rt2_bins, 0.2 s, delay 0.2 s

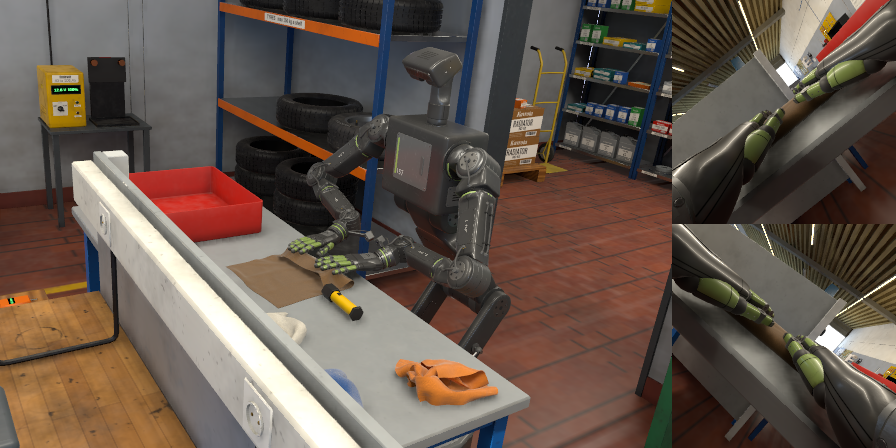R 374 -75 818, 54 19 -82, 78 27 57, 31, tips 55 104 75, 26 146 94, 4 155 100, -18 146 96, -40 123 85. L 358 53 818, 55 -9 -83, -82 13 -56, 31, tips 56 -104 74, 27 -146 94, 4 -154 101, -18 -147 95, -40 -123 85. Base. Camera 1341 1493 1670, -52 -78 -36, -85 53 8

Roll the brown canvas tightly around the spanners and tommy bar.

0 128 128 128 128 128 128 214 128 128 128 128 127 129 128 128 128 128 127 129 128 128 128 128 128 128 128 128 128 184 128 128 128 128 128 128 128 128 128 127 129 129 129 129 128 128 128 128
